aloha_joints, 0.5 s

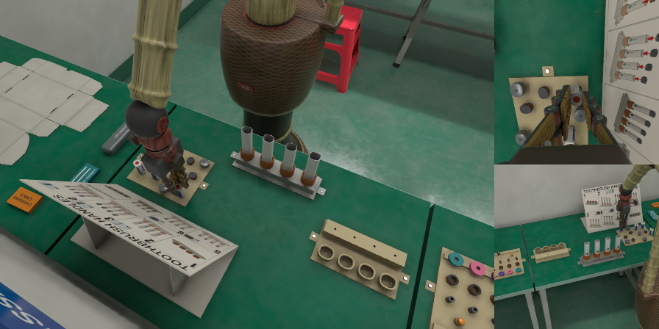R joints -4 32 36 76 0 35 -90, 650 42 66, 0 0 -100, 100 7 0, 19. Torso joints 298. Base. Camera 895 424 787, -47 -29 -84, -50 86 -2
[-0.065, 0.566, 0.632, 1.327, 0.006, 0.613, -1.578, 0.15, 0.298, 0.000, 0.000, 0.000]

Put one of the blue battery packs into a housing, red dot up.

[-0.115, 0.445, 0.627, 1.413, 0.004, 0.653, -1.526, 0.07, 0.298, 0.000, 0.000, 0.000]
